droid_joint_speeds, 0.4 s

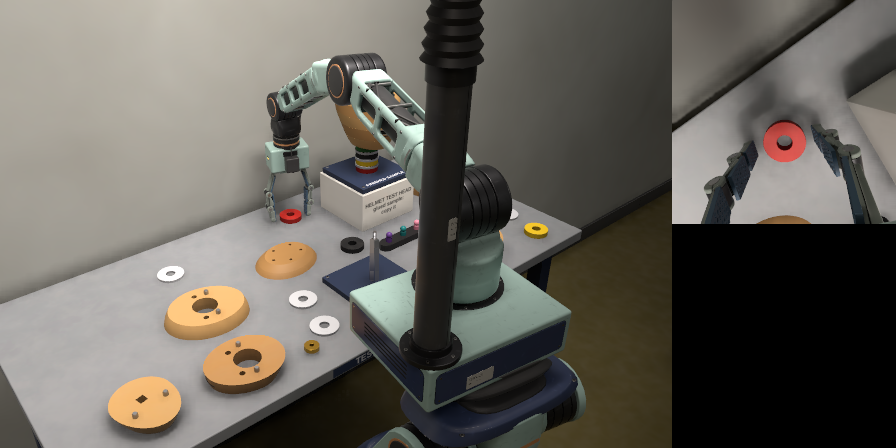R joints 3 69 5 52 -5 59 11, 696 -12 24, 0 1 -100, -17 -98 -1, 78. Torso joints 342. Base. Camera -663 608 851, 76 -42 -50, -49 -87 -1

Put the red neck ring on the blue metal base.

[0.00, 0.00, 0.00, 0.00, 0.00, 0.00, 0.00, 0.67, 0.000, 0.000, 0.000, 0.000]
